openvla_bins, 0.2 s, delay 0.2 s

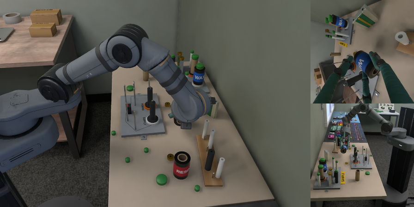R 100 28 964, -2 9 100, 85 53 -3, 62. Base. Camera 718, 0 -78 -62

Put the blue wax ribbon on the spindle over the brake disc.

122 113 120 101 126 133 104 128 128 128
